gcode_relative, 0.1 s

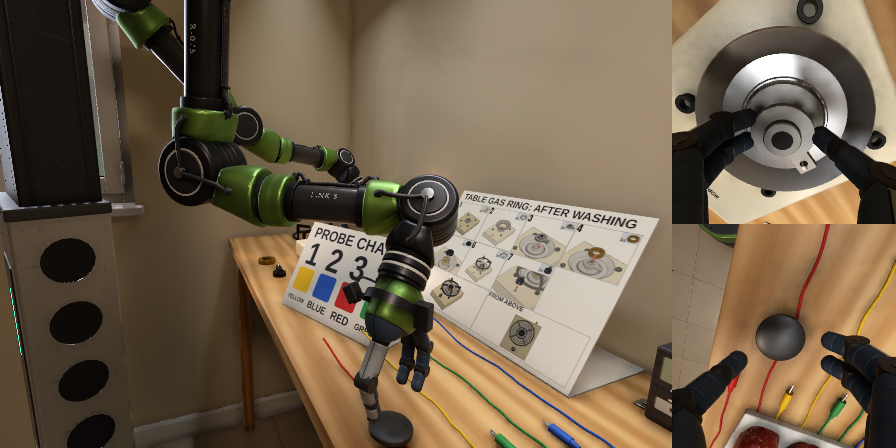R 148 -489 59, 2 0 -100, 100 7 2, 65, tips 0 -41 145, 12 40 146, -12 40 146. L 685 57 96, -1 3 -100, 48 -88 -3, 48, tips 0 33 145, 12 -32 146, -12 -33 146. Base. Camera -200 -732 359, 69 70 -19, 71 -70 1

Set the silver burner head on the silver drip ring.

T1 G91 G1 X0.0 Y0.0 Z0.0 A0.0 B0.0 C0.0 S65.0
T2 G91 G1 X0.0 Y0.0 Z0.0 A0.0 B0.0 C0.0 S33.1
